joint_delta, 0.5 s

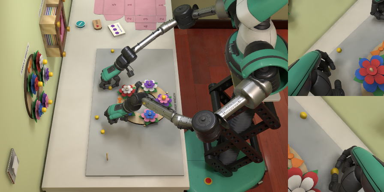R joints 63 21 -78 58 47 -43 33, 638 -83 12, 0 1 -100, 97 26 0, 6, tips 17 31 107, 18 60 108, 6 44 69, -10 41 62, -21 40 56. L joints 70 39 -89 82 46 -48 51, 595 145 50, 0 0 -100, -99 16 0, 16, tips 17 -25 106, 17 -69 108, 6 -43 74, -10 -40 66, -21 -39 60. Torso joints 328. Base. Camera 521 1194 1491, -3 -64 -77, -100 1 2

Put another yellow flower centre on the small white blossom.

R525533495571505458527498t500501499i500497499m500500500r500500500l500500500 L498412519260604579339501t500500500i500500500m500500499r499500499l501500500 B500500500
